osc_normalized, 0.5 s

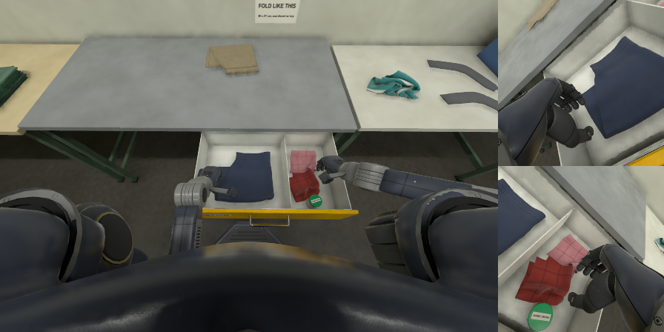R 353 -298 855, -8 -1 -100, 99 9 -8, 42, tips 15 19 124, 21 75 126, 4 75 125, -13 76 122, -27 77 110. L 319 125 843, -3 0 -100, -100 7 3, 41, tips 15 -19 124, 21 -75 125, 4 -75 125, -13 -76 122, -27 -78 110. Base. Head 0 64. Camera 93 -2 1476, 44 0 -90, 0 -100 0

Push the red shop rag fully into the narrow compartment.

[0.038, -0.355, -0.092, 0.006, 0.018, -0.013, 0.14, 0.000, 0.000, 0.000, 0.000, 0.000, 0.000, 0.000, 0.000, 0.000, 0.000, 0.000, 0.000, 0.000, 0.000, 0.000, 0.000, 0.000, 0.000, 0.000, 0.000, 0.000, 0.13, 0.000, 0.000, 0.000, 0.000, 0.000, 0.000, 0.000, 0.000, 0.000, 0.000, 0.000, 0.000, 0.000, 0.000, 0.000, 0.000, 0.000, 0.000, 0.000, 0.000]
